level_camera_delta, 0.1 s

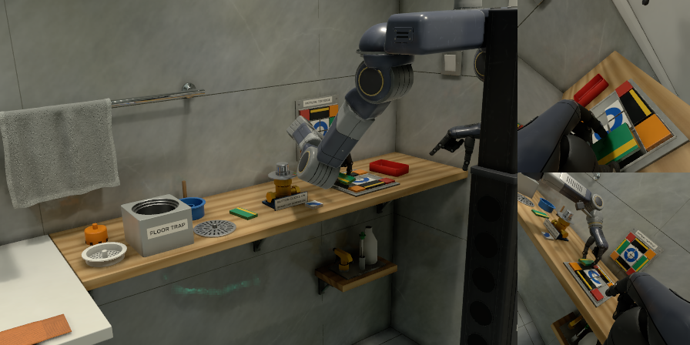R 563 463 1610, -33 93 17, -82 -37 43, 63, tips 15 -6 125, 15 100 125, 6 44 75, -10 41 66, -21 39 60. L 253 537 1723, 18 98 12, -82 22 -52, 21, tips 15 -21 124, 15 -71 125, 6 -44 63, -10 -42 56, -22 -42 51. Base. Camera 1400, -1 29 96, 100 5 0

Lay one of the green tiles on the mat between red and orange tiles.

R500500500500500500499t500500500i500499500m500500500r500500500l500500500 L500503500500500500485t501485497i502514497m500500500r500500500l501501501 B500500500
